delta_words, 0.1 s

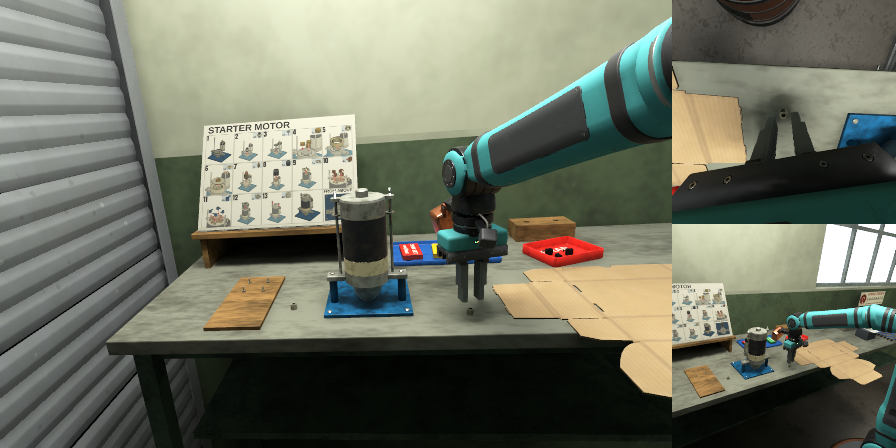R 220 341 665, 0 100 0, -98 0 -19, 20. Camera 385, -2 28 96, 100 8 0

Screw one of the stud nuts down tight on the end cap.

R right 1 down 8 away 3 tipaway 0
